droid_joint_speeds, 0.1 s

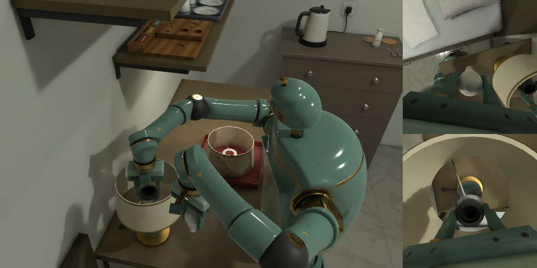R joints 112 2 -89 62 -121 118 -67, 566 9 229, 0 0 -100, -100 4 0, 55. L joints 147 45 -111 112 159 -111 144, 427 203 325, 0 0 -100, 72 -69 0, 43. Torso joints 251. Base. Camera 450 787 1083, -6 -78 -62, -100 6 1

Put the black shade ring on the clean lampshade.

[-0.09, -0.01, 0.15, -0.02, -0.22, 0.15, 1.95, 0.64, -0.01, 0.00, 0.00, -0.01, -0.01, 0.00, -0.01, 0.67, 0.000, 0.000, 0.000, 0.00]
